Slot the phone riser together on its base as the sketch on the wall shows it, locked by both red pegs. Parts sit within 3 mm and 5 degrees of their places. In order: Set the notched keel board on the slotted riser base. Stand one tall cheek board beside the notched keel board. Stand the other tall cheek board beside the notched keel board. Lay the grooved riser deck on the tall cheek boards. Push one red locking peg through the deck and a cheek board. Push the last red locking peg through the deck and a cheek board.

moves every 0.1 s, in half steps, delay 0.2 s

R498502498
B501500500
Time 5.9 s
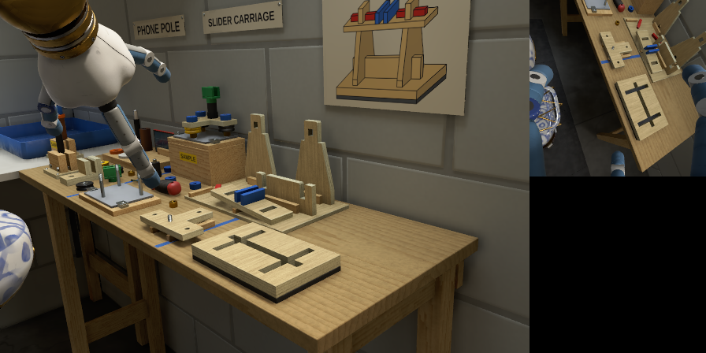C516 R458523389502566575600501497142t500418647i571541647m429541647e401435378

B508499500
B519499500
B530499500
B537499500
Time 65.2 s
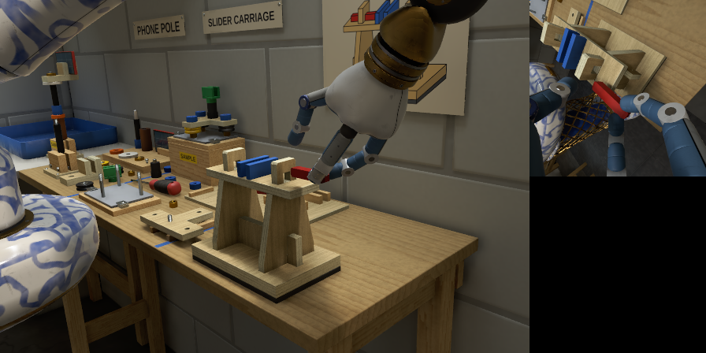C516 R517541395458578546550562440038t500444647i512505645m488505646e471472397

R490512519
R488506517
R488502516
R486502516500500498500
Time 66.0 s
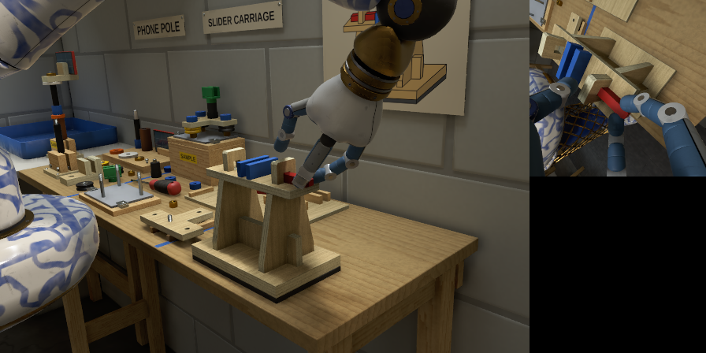C516 R512544404459579546552561440038t500444647i512505645m488505646e468467403

R487502514
hold
hold
hold
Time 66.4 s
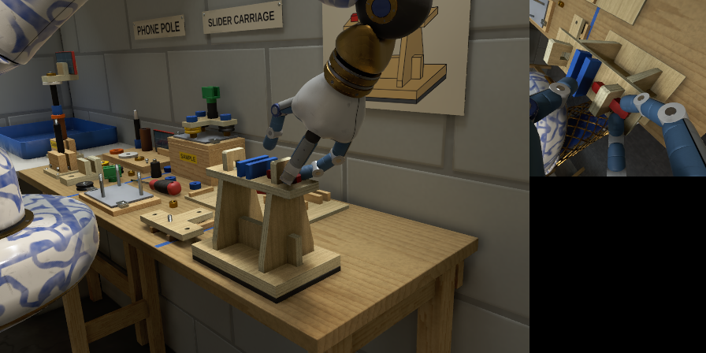C516 R509544407460580545552560440038t500444647i512505645m488505646e464463406

hold
Rt500503500i503502500m497502500
hold
Ri503502500m497502500
Ri503502500m497502500
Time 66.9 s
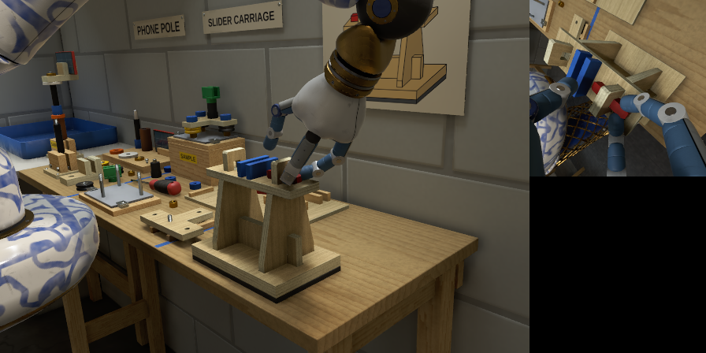C516 R509544407460580545552560440038t500444647i512505645m488505646e465463406

Rt500501499m499501500
Ri500501501m500501501
Ri499501501m501501501
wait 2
Ri499501501
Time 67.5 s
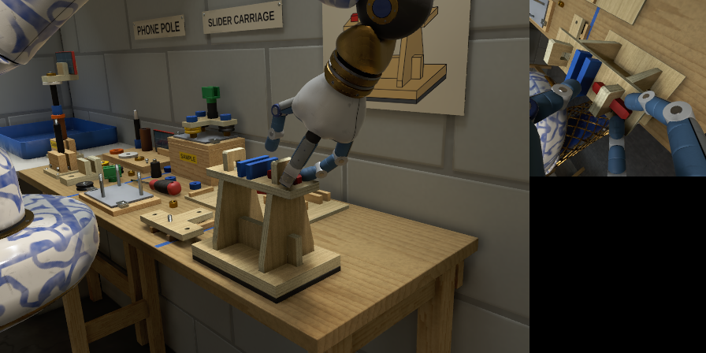C516 R509544407460580545552560440042t500448646i516508646m484508646e465463406

Ri499502501
hold
Ri499503501
Re494490479
Ri500504500e489482455
Ri502505500e488482445
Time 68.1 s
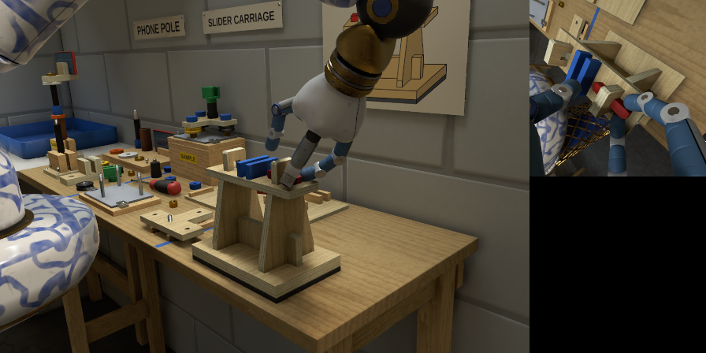C516 R509544407460580545552560440041t500448646i514508647m485508646e465463406

R500504500e487486443
Ri503504500e489490443
Ri504504501e489494443
R500504500i504503502m500501500e489498443
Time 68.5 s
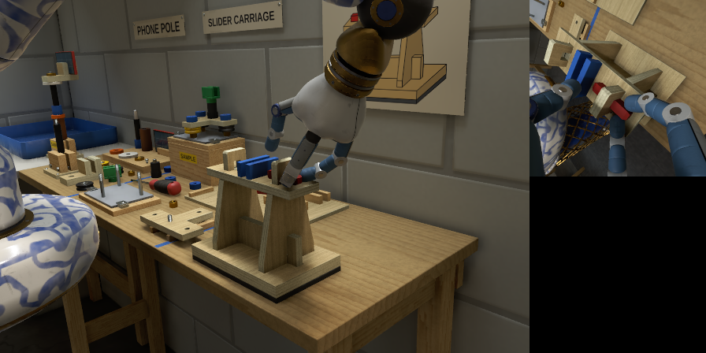C516 R509544407460580545552560440041t500448646i514509646m485508646e462460395

Ri502500501e490502445
Ri500498501e492506445
Ri498497501e492510445
R500504500i497497500m499502501e493516442
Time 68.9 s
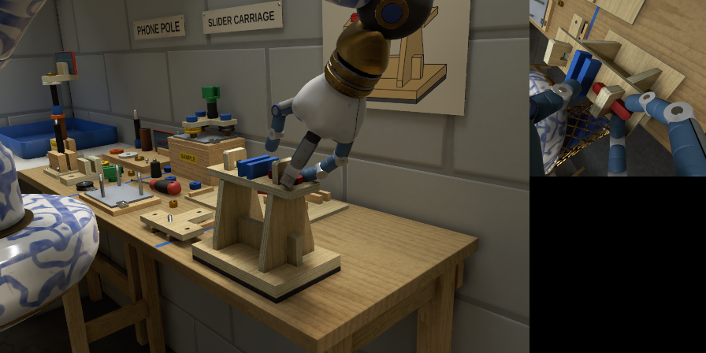C516 R509544407460580545552560440041t500448646i515509645m485508646e461460383

Ri497499501m499503502e493520442
R500504502i500502501m499504502e494524444
Ri502502500m499505502e496530444
Ri503503500m499506502e498534444
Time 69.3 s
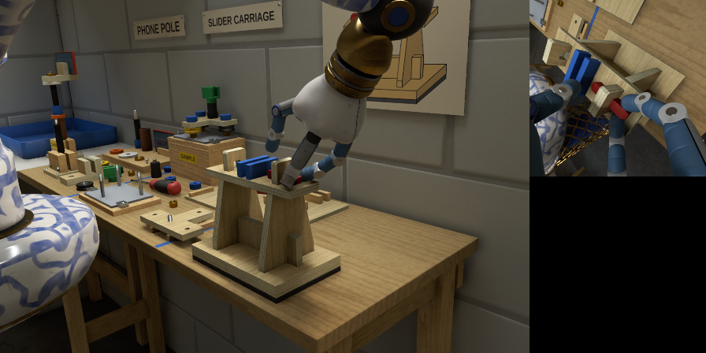C516 R509544407460580545552560439039t500448646i513506646m486507646e459463370

R500500502i503503500m498507502e497532452
R500488500m498508501e495514474
R502472498i500501500e494496497
R505454493i499499500m499500499e495486507
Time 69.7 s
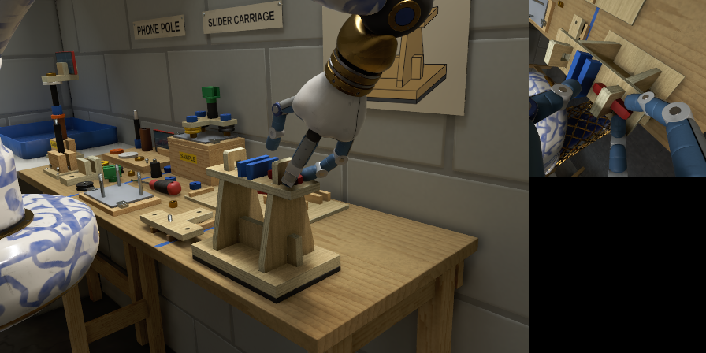C516 R509543407460580545552560439043t500448646i515509646m485510647e458470359

R507444495m500495499e493482511
R501438512m501495499e492476517
R494430533500502502500m501496499e488470521
R486426554502506502500m501498500
